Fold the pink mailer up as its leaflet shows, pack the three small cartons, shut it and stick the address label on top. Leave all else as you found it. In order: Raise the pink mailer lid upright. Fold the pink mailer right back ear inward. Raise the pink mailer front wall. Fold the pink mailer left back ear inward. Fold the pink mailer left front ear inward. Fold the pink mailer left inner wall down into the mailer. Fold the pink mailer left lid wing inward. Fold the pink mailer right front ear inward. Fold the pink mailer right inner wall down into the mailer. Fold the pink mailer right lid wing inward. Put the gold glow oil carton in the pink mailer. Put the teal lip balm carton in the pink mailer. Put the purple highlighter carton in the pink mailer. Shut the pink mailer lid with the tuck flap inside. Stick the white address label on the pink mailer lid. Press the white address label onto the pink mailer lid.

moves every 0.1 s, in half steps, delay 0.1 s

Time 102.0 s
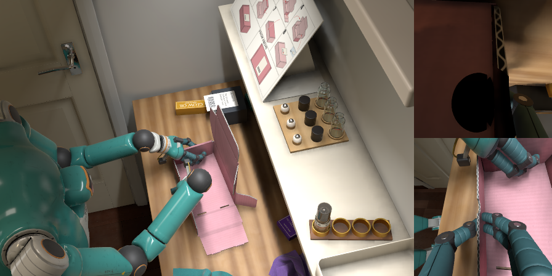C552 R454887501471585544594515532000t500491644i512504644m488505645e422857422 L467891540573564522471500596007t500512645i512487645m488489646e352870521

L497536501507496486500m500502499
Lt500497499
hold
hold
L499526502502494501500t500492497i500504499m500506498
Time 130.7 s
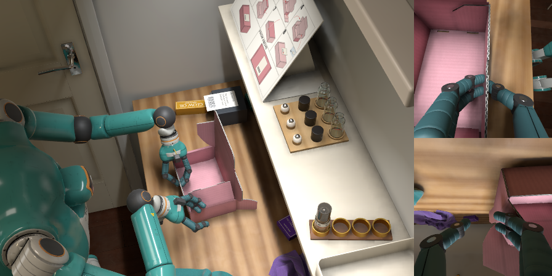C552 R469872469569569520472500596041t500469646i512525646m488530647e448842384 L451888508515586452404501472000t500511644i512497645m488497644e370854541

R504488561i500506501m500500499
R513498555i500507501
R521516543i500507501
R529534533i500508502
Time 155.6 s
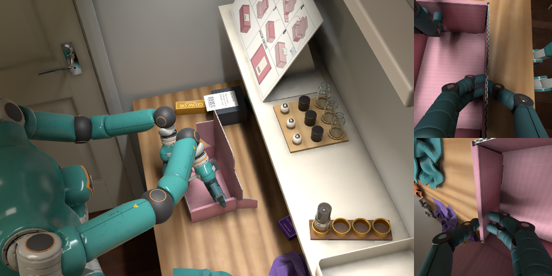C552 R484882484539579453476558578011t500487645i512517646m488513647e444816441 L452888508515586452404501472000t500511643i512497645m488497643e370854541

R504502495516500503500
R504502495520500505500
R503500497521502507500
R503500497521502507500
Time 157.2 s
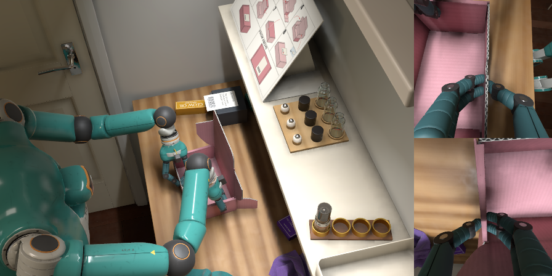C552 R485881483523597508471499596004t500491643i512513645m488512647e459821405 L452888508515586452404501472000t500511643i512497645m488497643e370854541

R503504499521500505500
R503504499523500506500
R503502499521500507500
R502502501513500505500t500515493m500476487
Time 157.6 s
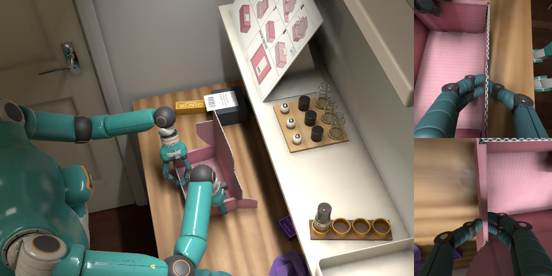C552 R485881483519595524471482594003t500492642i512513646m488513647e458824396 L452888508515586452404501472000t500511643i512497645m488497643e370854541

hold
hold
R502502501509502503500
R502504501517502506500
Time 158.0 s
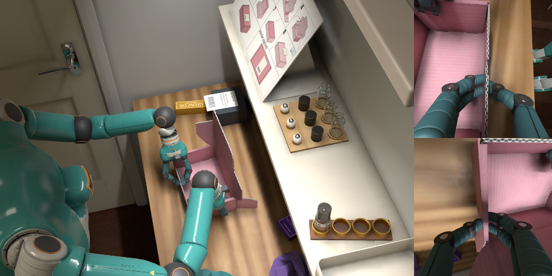C552 R485881483517594529472476593003t500493642i512513646m488513647e458825393 L452888508515586452404501472000t500511643i512497645m488497643e370854541

R501504498519500507500t500514494i500484492m500474486
R501504498519500507500
R502504501521500507500
R502504501521500507500
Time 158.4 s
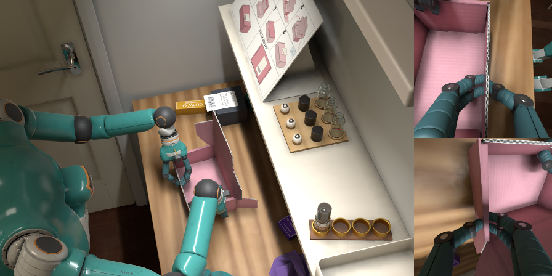C552 R485881482513590540473464589003t500493642i512513646m488514648e456828387 L451888508515586452404501472000t500511643i512497645m488497643e370854541

R500504500521500505500
R500504500520500505500t500512496i500483492m500472485
hold
R501502503506502502500
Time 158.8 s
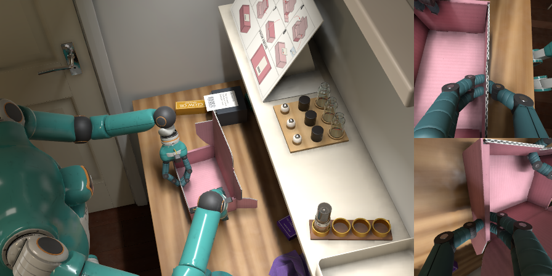C552 R485881482510584553474451583003t500494641i512513646m488514648e454831381 L451888508515586452404501472000t500511643i512497645m488497643e370854541

Rt500511497i500482491m500471483
hold
hold
hold
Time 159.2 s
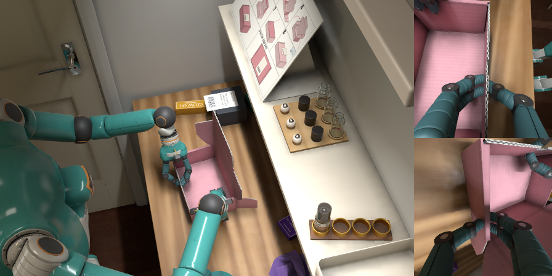C552 R485881482510583554475449582003t500494642i512513646m488515648e454832380 L451888508515586452404501472000t500511643i512497645m488497643e370854541

hold
hold
R501504503506498506500t500510497m500470482
R502504501511496510500
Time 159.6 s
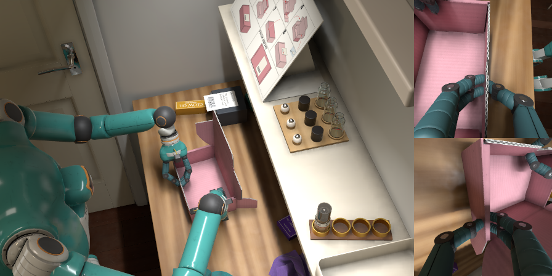C552 R485881482509583554475449582003t500494642i512513646m488515648e454832380 L451888508515586452404501472000t500511643i512497645m488497643e370854541

R502504501515496512500
R502504501515498512500
R502502501516496514500
R502502501517496512500t500509497i500481490m500471483
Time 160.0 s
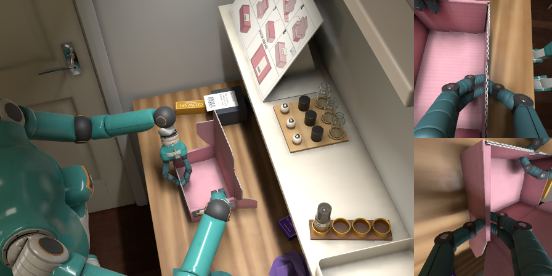C552 R485882482502579561476441577004t500493642i512514647m488515648e453833379 L451888508515586452404501472000t500511643i512497645m488497643e370854541

Rm500472483
hold
Rt500509498i500480489m500469482
Rm500468481
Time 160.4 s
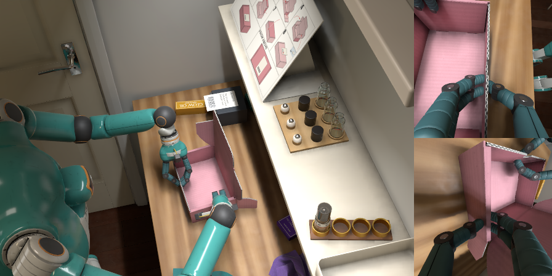C552 R485882482497576565477436573004t500493642i512514647m488515648e452834378 L451888508515586452404501472000t500511643i512497645m488497643e370854541

hold
R499502502505502504500m500470482
hold
Rm500469481
R499502502507502504500
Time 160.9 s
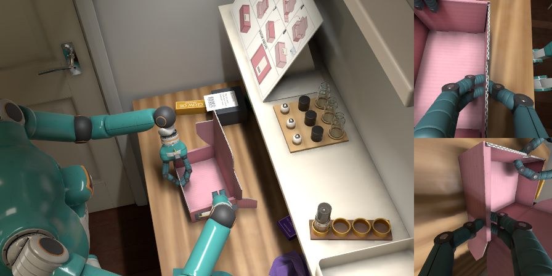C552 R485881482497576565477436573005t500493642i512514647m488515648e452834378 L451888508515586452404501472000t500511643i512497645m488497643e370854541

R499502502511502506500
R500502500515500505500i500479488m500470482
R499500502517500506500
R499502502518502508500t500511497m500468480
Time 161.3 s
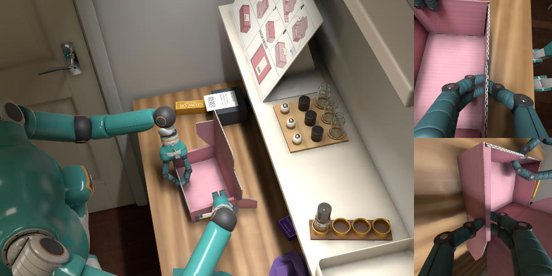C552 R485881482496572569478432570007t500490643i512514647m488515648e451835377 L452888508515586452404501472000t500511643i512497645m488497643e370854541

R497506501516502508500t500516494i500481490m500470482
R497508501513500505500
Rt500519492i500483491m500473483
hold
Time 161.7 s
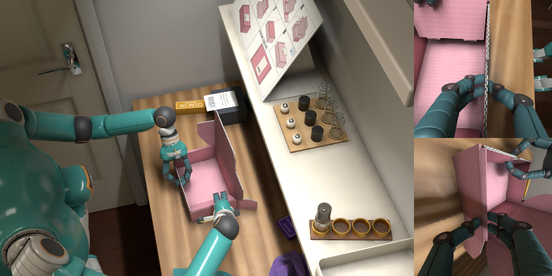C552 R486880481494566575480426564008t500487645i512513646m488513647e449838375 L452888508515586452404501472000t500511643i512497645m488497643e370854541

hold
R501502503500500500500
hold
hold
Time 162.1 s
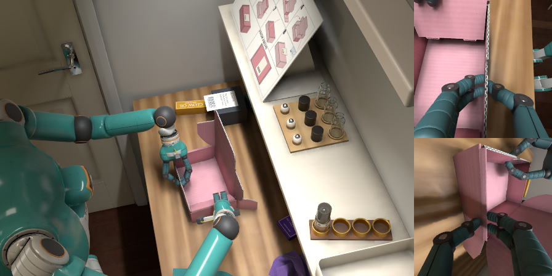C552 R486880481494567574480427565008t500487645i512513646m488512646e449838375 L452888508515586452404501472000t500511643i512497645m488497643e370854541

hold
R502502501500500500500
hold
hold
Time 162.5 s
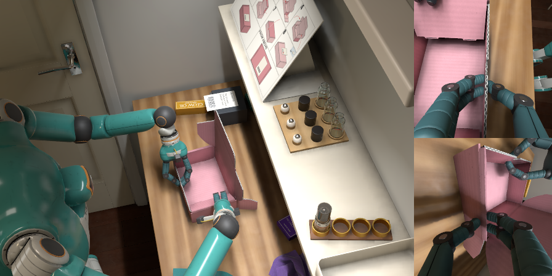C552 R486880481494567574479427565008t500487646i512512646m488511646e449838375 L452888508515586452404501472000t500511643i512497645m488497643e370854541

hold
R502502501500500500500
hold
hold
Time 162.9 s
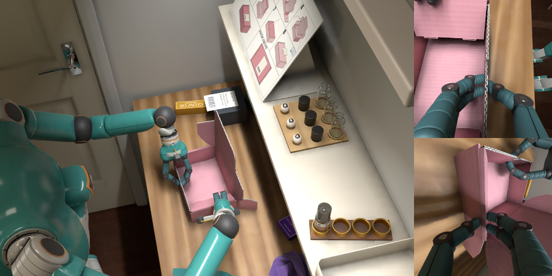C552 R486880481495568573479428566007t500487646i512512645m488511645e449837375 L452888508515586452404501472000t500511643i512497645m488497643e370854541

Rt500520491m500475486
Rt500517493i500487494m500480489
Rt500506498i500495498m500492497
Rt500499500i500501500m500501500
Rt500498500i500502500m500502500
Rt500497500i500502500m500502500
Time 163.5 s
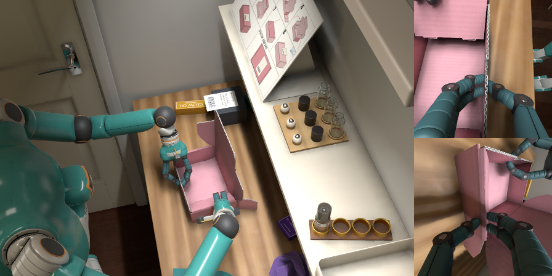C552 R486880481495568573479427566010t500486646i512514646m488513646e449837375 L452888508515586452404501472000t500511643i512497645m488497643e370854541

Rt500496499i500503499m500503499
Rt500495500i500504500m500504500
Rt500495500i500504500m500504500
hold
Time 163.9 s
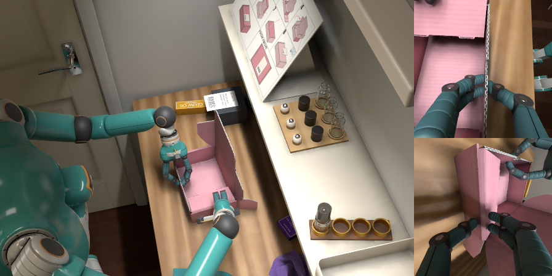C552 R486880481495567574479427565018t500481645i512518646m488516646e449837375 L452888508515586452404501472000t500511643i512497645m488497643e370854541

Rt500498500m500501501
R502502501t500498500i500500501m500501501
R505500487503502503500
R508498471501502503500t500498500i500500501m500502500
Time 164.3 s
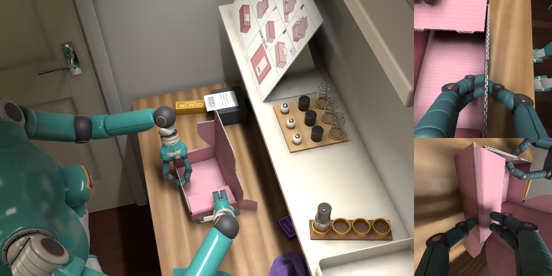C552 R486880481495567574479427565025t500478645i512521646m488519647e449837375 L452888508515586452404501472000t500511643i512497645m488497643e370854541

R508490465498502499500
R507478468494502498500i500501500m500502500
R507470475492502497500t500501500m500502500
R505464485491500497500t500503500i500499500m500499500
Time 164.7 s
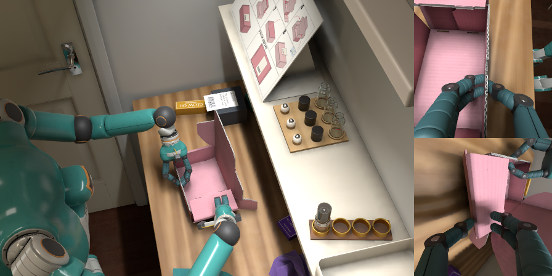C552 R487877474496568573480428566028t500476646i512521647m488521647e448836369 L452888508515586452404501472000t500511643i512497645m488497643e370854541

R498452495481500493500t500503499i500497499m500497499
R489442502470502488500t500502500m500497500
R485450514465504484500t500503499i500497499m500498499
R483468526461504484500t500508498i500494499m500495499
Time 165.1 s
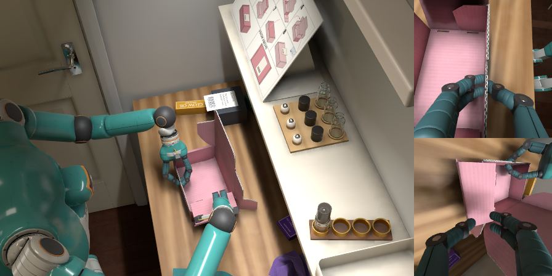C552 R486867472501577563477439575023t500479645i512519646m488519646e453827368 L452888508515586452404501472000t500511643i512497645m488497643e370854541

R477482549461504484500t500502500i500500501m500500501
R474490569463504483500t500506498i500495499m500494499
R481498555476502490500t500499502i500500501m500499501
R494500523489502496500t500503500i500496499m500497499
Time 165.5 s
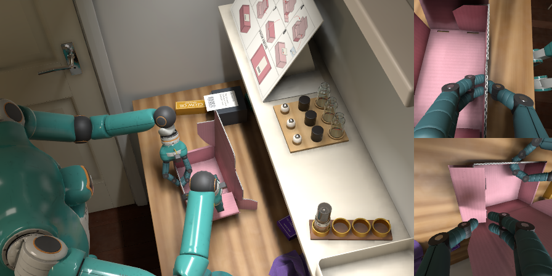C552 R481862481513591540473465590016t500483644i512516646m488517646e460819385 L452888508515586452404501472000t500511643i512497645m488497643e370854541

Rt500498502i500501501m500501501
hold
hold
R499502502i500501500 L490530499 B501500500
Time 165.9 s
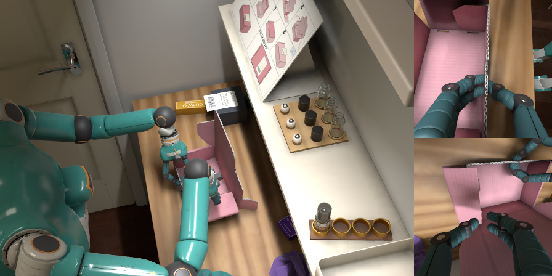C552 R480862483515592535473470591014t500484646i512515647m488515647e461817390 L452888508515586452404501472000t500511643i512497645m488497643e370854541

R494502500 L486530497 B503499500
R490504499 L482530498 B506498500
R486504497 L475530498 B509498500
R482504498 L472530497 B511497500
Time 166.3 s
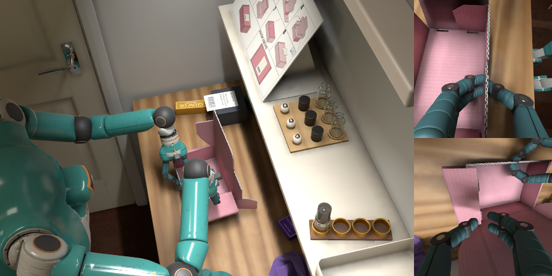C552 R480862484515592535473470591015t500483646i512516647m488516647e462818389 L451888508516586452404501472000t500511643i512497645m488497643e370855542

R477502499 L468530495 B512497500
R475502498 L466530495 B513496500
R473502497 L463530496 B514496500
R473502497 L461530495 B515496500
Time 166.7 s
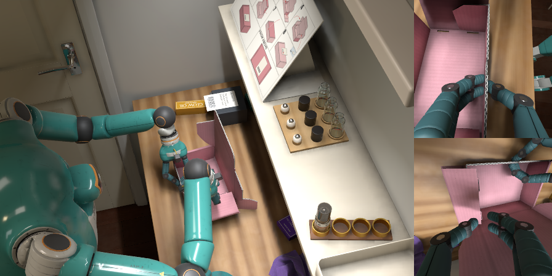C552 R480862484515592535473470591016t500483646i512516647m488516647e467819389 L452888508516586452404501472000t500511643i512497645m488497643e371857543

R473502497 L462530493 B515496500
R473502497 L464530494 B514496500
R475502498 L468530495 B513497500
R480502497 L472530495 B511497500
